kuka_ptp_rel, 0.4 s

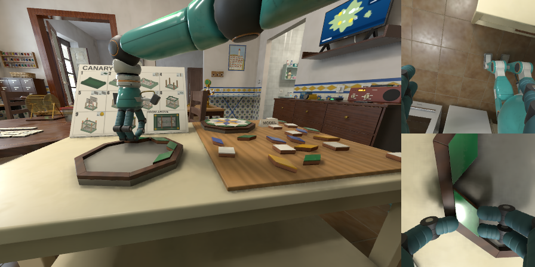R joints 118 21 -83 43 97 -84 -111, 631 24 23, 0 1 -100, -93 37 1, 20, tips 0 -20 130, 12 18 131, -12 18 131. L joints 145 119 -77 131 -53 113 -40, 289 357 268, 0 0 -100, 0 -100 0, 126, tips 0 75 145, 12 -74 147, -12 -74 147. Torso joints 367. Base. Head -19 16. Camera 181 -30 156, 91 -31 -27, -32 -95 0

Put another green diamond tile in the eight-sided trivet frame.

R: PTP_REL {A1 -0.01, A2 0.01, A3 -0.03, A4 0.21, A5 -0.14, A6 0.08, A7 0.03}
R: GRIP(18.5)
R: SET_thumb({thumb_x 0.0, thumb_y -6.0, thumb_z 3.0})
R: SET_index({index_x 0.0, index_y 4.9, index_z 2.2})
R: SET_middle({middle_x 0.0, middle_y 3.8, middle_z 1.3})
